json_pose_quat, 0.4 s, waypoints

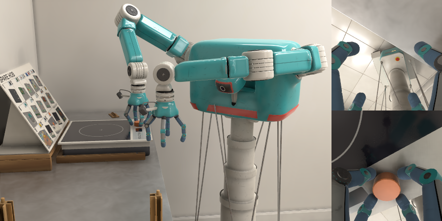R 321 -319 891, 0 -1 -100, -83 56 -1, 42, tips 0 -28 122, 28 0 123, 0 28 122, -28 0 123. L 511 -45 925, -1 1 -100, 48 -88 -1, 96, tips 0 55 124, 54 0 123, 0 -55 124, -55 0 124. Base. Camera 1437 619 1296, -79 -57 -24, -58 81 0
{"right": {"position": [0.321, -0.319, 0.891], "rotation": [0.001, 0.471, -0.882, 0.004], "gripper": 0.042, "thumb": [0.000, -0.028, 0.122], "index": [0.028, 0.000, 0.123], "middle": [0.000, 0.028, 0.122], "ring": [-0.028, 0.000, 0.123]}, "left": {"position": [0.511, -0.045, 0.925], "rotation": [0.004, -0.969, -0.247, 0.003], "gripper": 0.096, "thumb": [0.000, 0.055, 0.124], "index": [0.054, 0.000, 0.123], "middle": [0.000, -0.055, 0.124], "ring": [-0.055, 0.000, 0.124]}, "base": [0.000, 0.000, 0.000]}

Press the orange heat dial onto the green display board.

{"right": {"position": [0.321, -0.319, 0.921], "rotation": [0.003, 0.472, -0.882, 0.002], "gripper": 0.045, "thumb": [0.000, -0.029, 0.123], "index": [0.029, 0.000, 0.123], "middle": [0.000, 0.029, 0.123], "ring": [-0.030, 0.000, 0.124]}, "left": {"position": [0.511, -0.045, 0.924], "rotation": [0.005, -0.969, -0.248, 0.002], "gripper": 0.097}}
